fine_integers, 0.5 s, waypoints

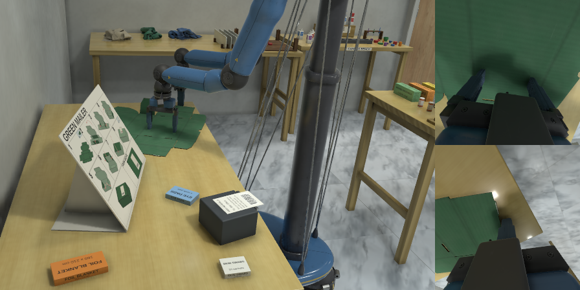R 476 -287 12, 0 0 -100, 0 -100 0, 0. L 476 40 15, 0 0 -100, -100 1 0, 94. Base. Camera 56 1596 671, 11 -91 -41, -99 -15 6
47562,-28730,1214,-31389,-4,-34,0,47648,3963,1477,-22100,22315,0,9392,0,0,0

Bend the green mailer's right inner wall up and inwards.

47804,-27686,1578,-31409,-16,-84,31,47571,4013,154,-22154,22210,-3,9400,-3,3,6
